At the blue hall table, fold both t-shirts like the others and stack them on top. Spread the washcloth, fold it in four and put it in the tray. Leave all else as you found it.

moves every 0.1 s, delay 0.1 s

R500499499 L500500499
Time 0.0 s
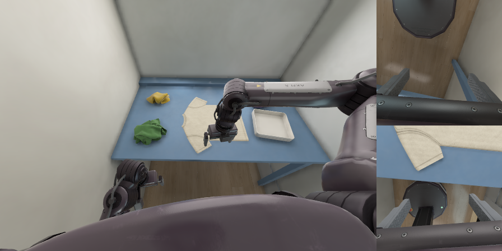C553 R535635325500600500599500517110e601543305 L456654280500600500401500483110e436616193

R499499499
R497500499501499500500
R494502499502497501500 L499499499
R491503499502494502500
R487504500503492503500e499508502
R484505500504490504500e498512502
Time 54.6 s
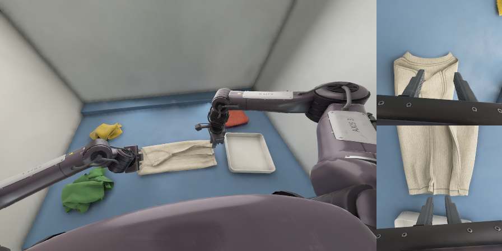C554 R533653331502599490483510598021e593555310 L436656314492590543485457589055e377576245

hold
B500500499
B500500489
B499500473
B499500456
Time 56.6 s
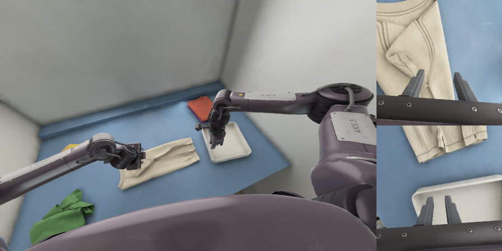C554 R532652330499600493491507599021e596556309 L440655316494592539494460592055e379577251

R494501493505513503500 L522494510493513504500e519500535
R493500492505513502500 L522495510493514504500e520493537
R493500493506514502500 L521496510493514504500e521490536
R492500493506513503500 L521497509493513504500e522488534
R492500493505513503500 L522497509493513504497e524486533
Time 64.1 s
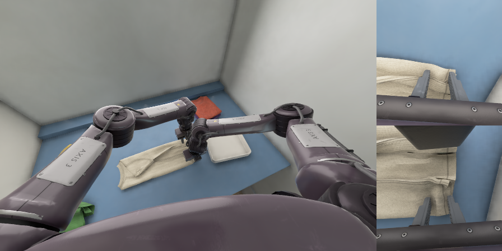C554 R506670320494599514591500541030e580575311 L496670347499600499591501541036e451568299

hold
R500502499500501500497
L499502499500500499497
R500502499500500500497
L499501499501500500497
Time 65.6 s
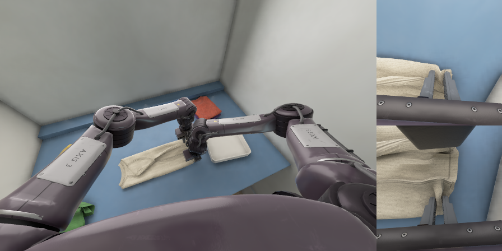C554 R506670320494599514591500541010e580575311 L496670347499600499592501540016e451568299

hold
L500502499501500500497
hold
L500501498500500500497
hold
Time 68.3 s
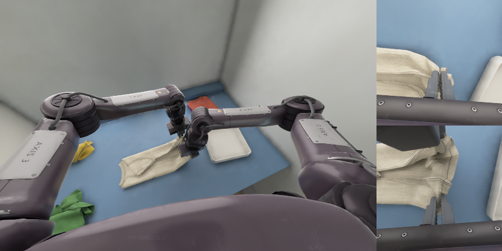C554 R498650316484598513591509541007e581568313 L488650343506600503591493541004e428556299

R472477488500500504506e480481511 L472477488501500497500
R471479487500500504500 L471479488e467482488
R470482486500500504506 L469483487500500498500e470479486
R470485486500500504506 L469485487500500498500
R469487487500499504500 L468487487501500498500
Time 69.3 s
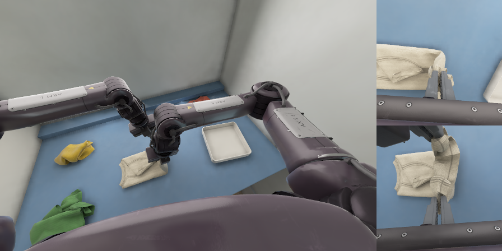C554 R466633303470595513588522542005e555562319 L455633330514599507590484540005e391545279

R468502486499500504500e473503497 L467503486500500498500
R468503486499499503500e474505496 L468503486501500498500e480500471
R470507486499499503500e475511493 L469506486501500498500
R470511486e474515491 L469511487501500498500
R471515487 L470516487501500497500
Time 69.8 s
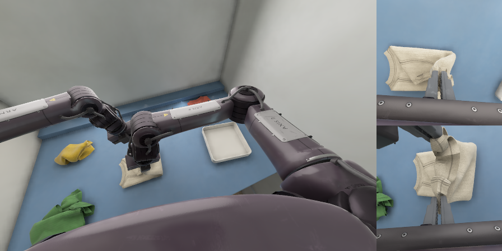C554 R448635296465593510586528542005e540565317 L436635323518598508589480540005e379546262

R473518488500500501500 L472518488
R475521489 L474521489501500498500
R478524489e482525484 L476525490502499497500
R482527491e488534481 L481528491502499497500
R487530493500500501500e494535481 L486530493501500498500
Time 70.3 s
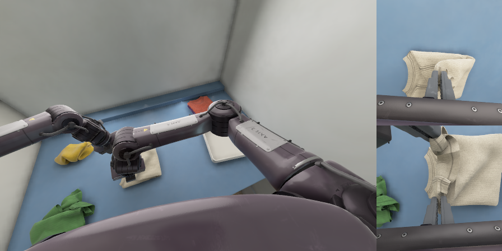C554 R433646290464593510586529542005e527574310 L421646317523597510588475540005e374550249

R491533495e499534481 L490533495501500498500
R495533497e501530482 L494532497502500498500
R498521498e501517489 L497520498
L500506498501500499500
hold
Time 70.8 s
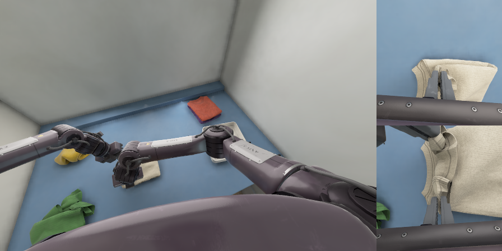C554 R428662287464593510586529542005e526590301 L415662315527596512587471539005e374555247

hold
hold
hold
L501499500
R502499499 L502498501
hold
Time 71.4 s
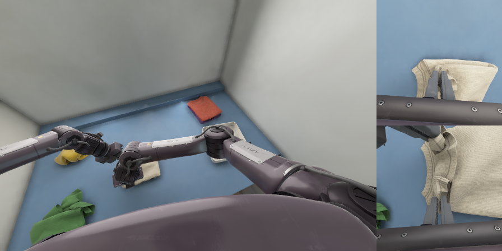C554 R428662288463593510586529542005e526590301 L415662315528595512587470539005e373555247

hold
hold
R501500499500500500540 L501499499500500500540
R501500499500500500540 L501499499500500500540
R501499499500500500540 L501499499500500500540
R501499499500500500540 L501499499500500500540
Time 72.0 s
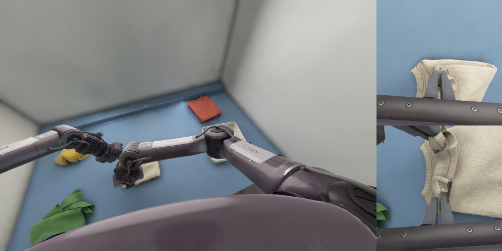C554 R428662288464593510586529542005e527590301 L416662315528595512587470539006e374555247

R501499499500500500536 L501499499500500500533
hold
hold
hold
hold
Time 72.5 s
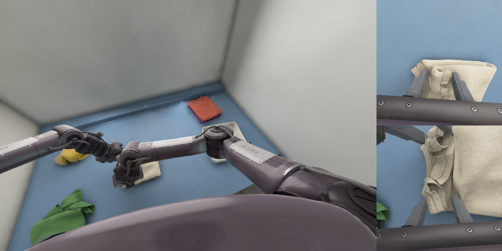C554 R428662287464593510586529542046e526590301 L416662315528595512587470539046e374555247

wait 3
R500487499499500503500 L498487497498500507500
R500475499499499505500 L496476497495500512500
R509476503499499502500 L507476503495500513500
R521484508498500498500 L521483509495500512500
R530489512498500496500 L532489515495501512500
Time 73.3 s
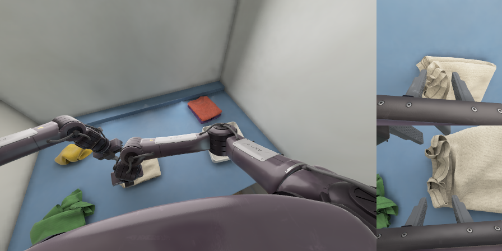C553 R429655288460591508584533542046e530589304 L416655315515599507590484541046e375552252

R534493515499500496500e521495511 L538493518495500512500
R534498514498500496500e522495510 L537497516495500511500
R533502512498499496500 L534501514495500511500
R531505511498499496500 L532505512495500510500
R531509512498500496500 L532508512496500510500e552498543
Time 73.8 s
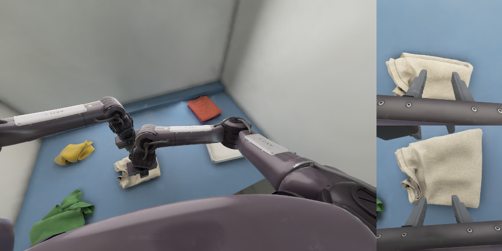C554 R446652295467594505586529541046e541588308 L433652323494600497591507541046e391552278

R531513512497500497500 L531513511496500510500e559493540
R531515512498500497500 L529514511496500510500e562497534
R520510507499500498500 L519509507498500506500
L507502502
hold
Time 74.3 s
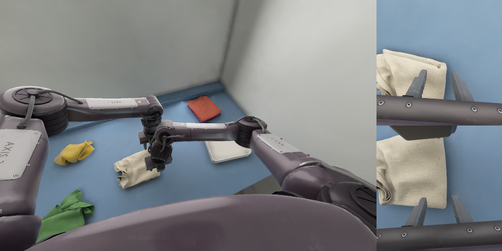C554 R460658301472596501588525541046e552589308 L447658329477597489588525540046e417551295

R498499499
hold
hold
hold
R501499500
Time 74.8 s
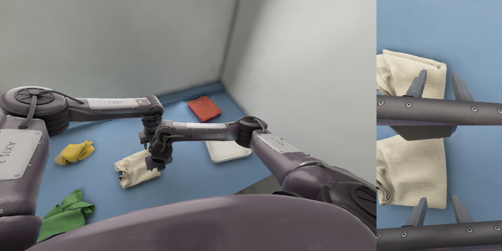C554 R460658302472596501588525541046e553589309 L448659330477597490588525540046e418551296

hold
hold
R501500499
hold
R501503499 L501503498
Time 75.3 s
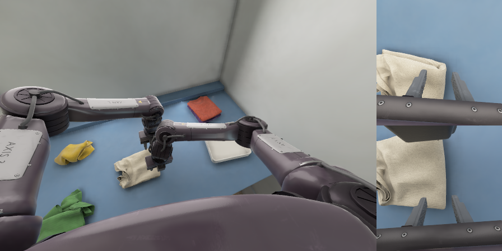C554 R460658302472596501588525541046e553588309 L448659330477597490588525540046e417551296

R501509499 L502510497
R501514498 L502514496
R501516498 L502515497
R502516498500499500500 L502515497500501500500
R502515498 L502516496
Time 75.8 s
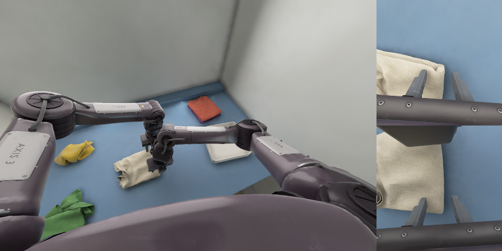C554 R461665302472596501588525541046e553591308 L448665329477597490588525540046e419555296

R501512498 L502512497
hold
R500500498500500500500
hold
hold
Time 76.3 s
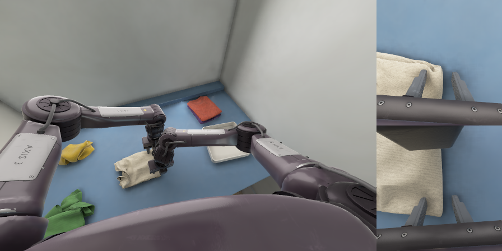C554 R461669301472596501588525541046e554592306 L449669328477597490589525539047e420558297

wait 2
R500499498 L500500498
hold
R500500498
R500500499
hold
R500499499500500500497 L500500499500500500497
hold
L500500499500500500496
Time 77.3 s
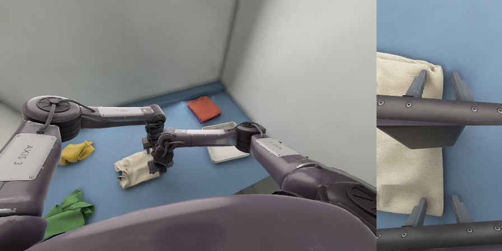C554 R460669301472596501588525541046e553593306 L449669328477597490589525539047e420558296

R501500499500500500496
L501499499500500500497
R501500500500500500497
L501499499501500500497
R500499499500500500497
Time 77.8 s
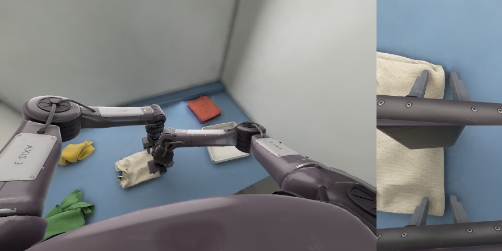C554 R460669301473596500588525541039e553593306 L449669328477597490589525539037e420558297

R500499499 L500500499500500500497
R501499499500500500497
L501500499500500500497
R501500499500500500497
L501500499500500500497
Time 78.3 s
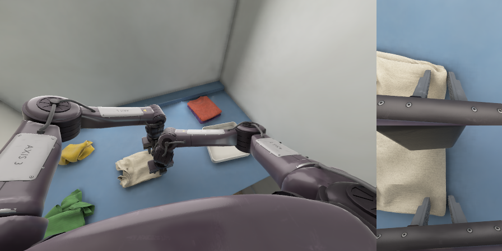C554 R460669301473596500588525541030e553593306 L449669328477597490589525539031e420558297

R500500499500500500497
L501500499500500500497
R501499500501500500497
L500500499501500500497
R501500499500500500497
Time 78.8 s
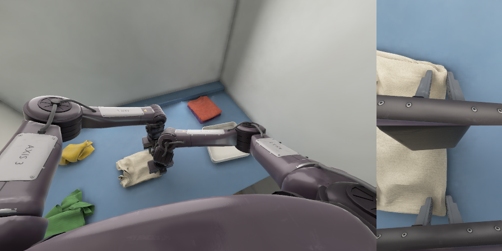C554 R460669301473596501588525541025e553593306 L449669328477597490589526539023e420558297

L500500500500500499497
R500500499500500500497
L501500499500500500497
R501499499500500500497
L501500499501500500497
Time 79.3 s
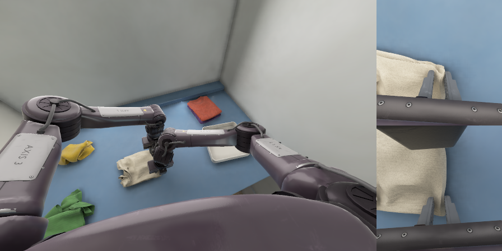C554 R460669301473596501588525541016e553593306 L449669328477597490589525539019e420558297

R501500500500500500497
L500500499500500500497
R501500499500500500497
L501501499500500500497
R500500499500500500497
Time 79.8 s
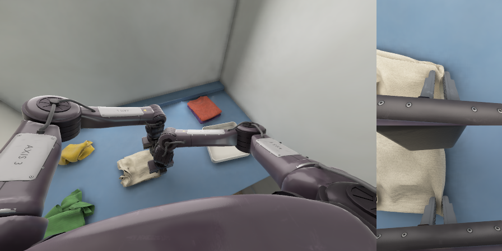C554 R460669301472596500588525541012e553593307 L449669328477597490589525539013e420558297

hold
hold
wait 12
R495488497500500498497e489493505 L495488498500499498497
R490475495499500497500e479488507 L491475496499499496506
R487469494499500496500 L488469495498499496506
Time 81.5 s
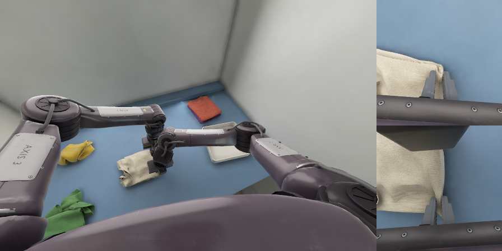C554 R459667301473596500588524541008e551591307 L448667327477597490589525539012e418556296

R489469494499500496500e476481508 L488469494498499496506
R491469495499499496500e476470512 L488469494499498496506
R493470497500497496500e477462513 L489469495500497495506e478480487
R495469498502494495500e476458511 L488469495501494494500e479475485
R496469499504492494500e476456508 L487469495501492493506e476476480
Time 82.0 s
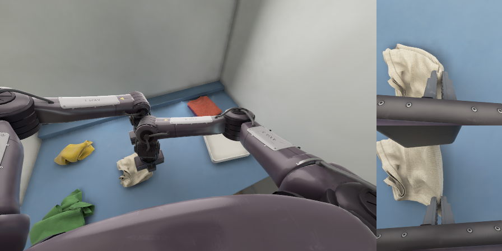C554 R454650298480598499589518542006e539578312 L442651325487598488589517542007e405546289

R496469499505491494500e476455505 L487468494502491493500e473483477
R496469499505491494500e478454501 L487469494502490493500e474488475
R497470500505491495500e480457498 L488471496502490493500
R499473502505491495500e484463496 L491473497502490493500
R500476504505491495500e486467494 L494476498503490495500
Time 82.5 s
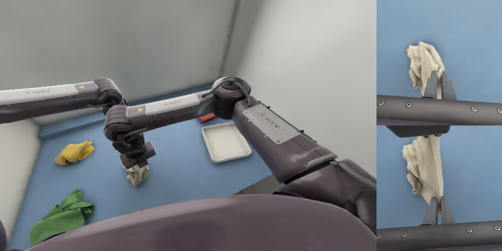C554 R452634299491599505582505557006e527554314 L434634323502600491582504557007e391536276

R501479505504490496500e489466493 L496479499504489496500
R502480505504489496500e493467493 L497481499504489496500
R503481506504489496500e493471492 L497481499504489497500
R503482506504489497500e496472492 L497481500504489497500
R504483508504489497500e499472492 L498483500504488497500
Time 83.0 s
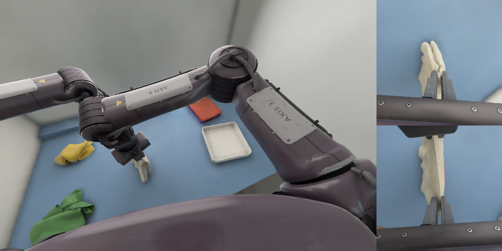C554 R452622302497599513569493572006e522536311 L431623322511599499569493572007e383534265

R506484509505489497500e500472491 L499484500504488497500
R506485510505489497500e500473490 L498485501504489497500
R507486510504489497500e500474489 L499486500504489496500
R507486510504490497500e501476489 L499486500505489496500
R508487511505490497500e502482491 L500487500505489497500
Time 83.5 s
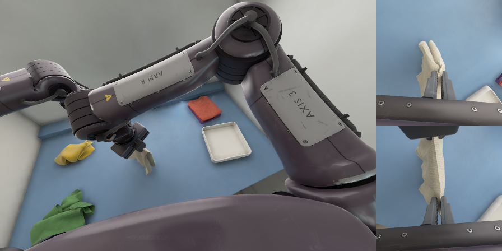C554 R454614307499598520552483584006e522520306 L430614323517598510551483584007e378534256

R508488512505489497500e504488495 L501488500504489497500
R509489512504489497500e506491498 L502489502504489498500
R510490514504490498500e508491499 L503490503504489498500
R512491515504490499500 L505490503504489499506
R513490516505490500500 L508490504505489500500
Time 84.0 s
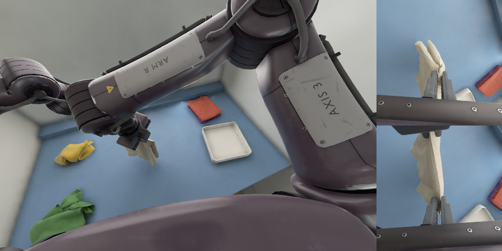C554 R458608314499596528534474590006e526512303 L430608324518596522531473591007e375535249

R515490517505490500500 L512490507505490500500
R518491518504490499500 L514491509504490500500
R520492521504490499500 L517492510504489499500
R521492522505490500500 L520492512505489499500
R523491523505490500500 L522491513505490500500
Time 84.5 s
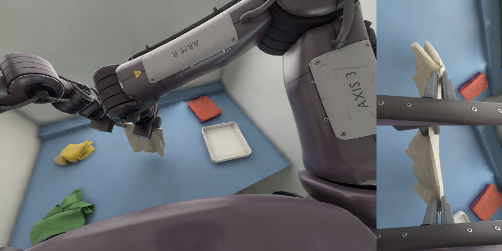C554 R466604325494593535516466593006e537508305 L435604329513594533512466593007e377534253

R525492524504491500500 L524491514505490500500
R526493525504491500500 L527493516504490500500
R527494526505490499500 L528494516504490500500e522488530
R528494527505490499500 L530494517505489500500e525488530
R529494528504490500500 L531494518505489499500e528490530
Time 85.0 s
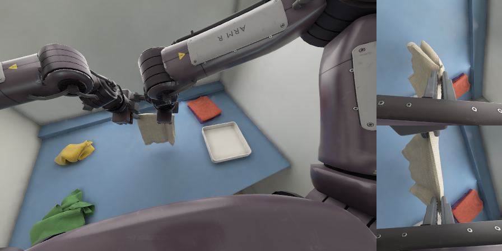C554 R478600339487590541498458591006e554506306 L448600338506591542494458591007e385529266

R531495528504490500500 L532495518505490499500
R530496527504491500500 L531495517504491500500
R519498516503494500500 L520497510503494500500
R507499505 L507499502
hold
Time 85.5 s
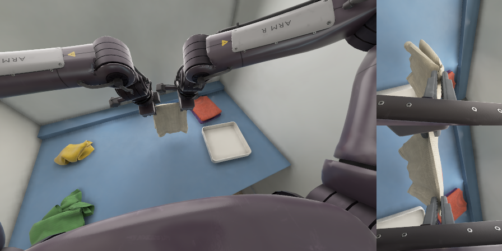C554 R492598353480587544484452586006e571507304 L463598347499587549479452585007e399524280

hold
hold
hold
hold
hold
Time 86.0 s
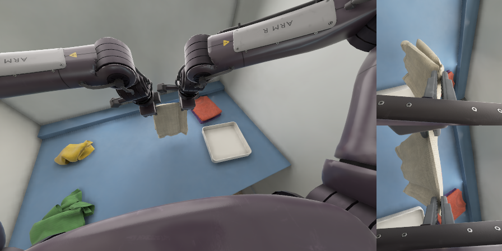C554 R492598353480587545483452586006e572507305 L463598347499587550478451585007e400524280

hold
hold
hold
hold
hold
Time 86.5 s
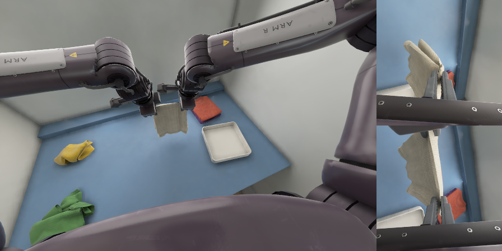C554 R492598353480587545483452586006e572507305 L463598347499587550479451585007e399524280

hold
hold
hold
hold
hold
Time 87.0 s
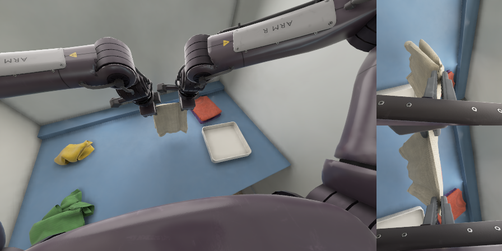C554 R492598353480587545483452586006e572507305 L463598347499587550479451585007e399524280

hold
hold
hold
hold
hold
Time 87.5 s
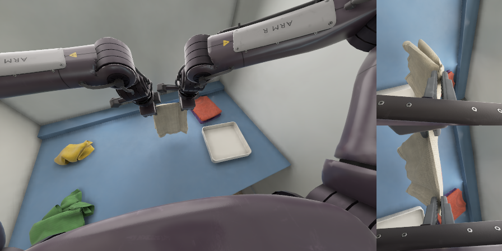C554 R492598353480587545483452586006e572507305 L463598347499587550479451585007e399524280

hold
B501500499
B507498494
B517495486
B527491478
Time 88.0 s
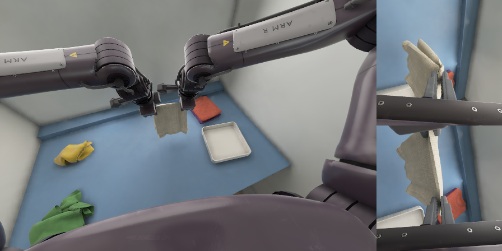C553 R492598354480587545483452586006e572507306 L463598347499587550479451585007e400524281

B534489472
B538488469
B538488469
B534489473
B526491478
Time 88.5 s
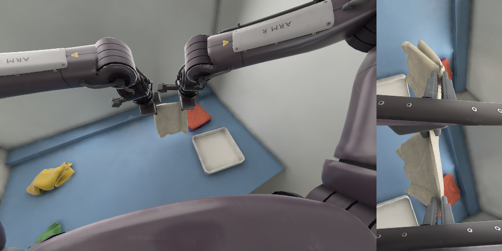C554 R492598353480587544483452586006e572507304 L463598347499587549478452585007e399524279

B516494486
hold
L499498496
hold
hold
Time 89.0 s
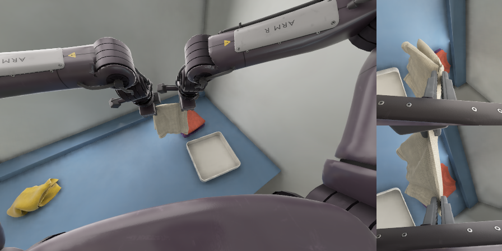C554 R492598352480587545483452586006e572507304 L463598346499587550479451585007e399524279

hold
hold
hold
hold
hold
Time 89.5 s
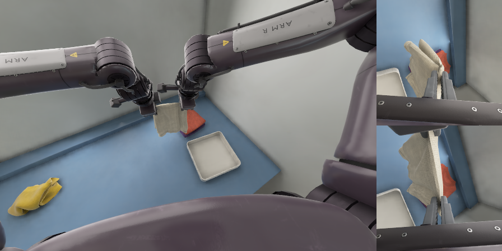C554 R492598353480587545483452586006e572507304 L463598347499587549478452585007e399524280

hold
hold
R501500512501498499500 L502500509501497499500
R501501523503495499500 L503501518503495499500
R501501527504494499500 L503501521504494499500
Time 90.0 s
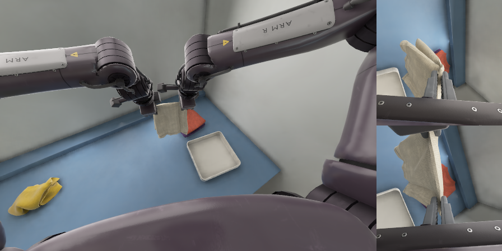C553 R492598356480587545482451586006e572507306 L463598349499587550477451584007e400524282

R501500527504494499500 L504500521504494499500
R500499526504495499500e494504504 L504499519504494498500
R500499525504495499500 L503499519504494498500
R500498525504494498500 L503499519504494498500
R501499526504494498500 L503499520504494499500
